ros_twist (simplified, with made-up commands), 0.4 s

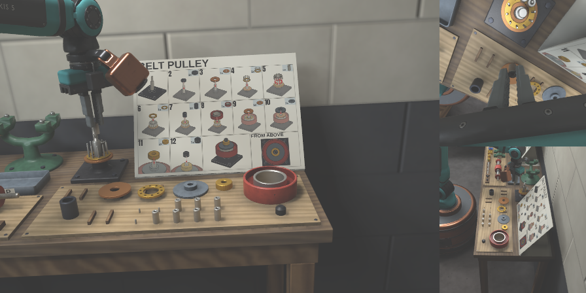R 661 172 155, 0 -1 -100, 100 -5 0, 12. Camera 195 -633 418, 69 63 -36, 66 -75 -5

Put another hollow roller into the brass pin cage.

twist: {linear: {x: 0.055, y: 0.160, z: -0.007}, angular: {x: 0.00, y: 0.00, z: 0.00}}
gripper: {position: 0.000}
